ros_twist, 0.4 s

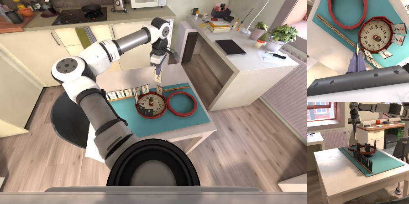R 757 -28 999, 1 0 -100, -92 39 -1, 2. Base. Head 0 54. Camera 243 0 1420, 59 0 -81, 0 -100 0

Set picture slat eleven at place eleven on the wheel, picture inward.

twist: {linear: {x: -0.109, y: -0.095, z: 0.001}, angular: {x: 0.01, y: 0.00, z: -1.49}}
gripper: {position: 0.000}
cmd_vel: {linear: {x: 0.000, y: 0.000}, angular: {z: 0.000}}
head: {pan: 0.00, tilt: 0.00}
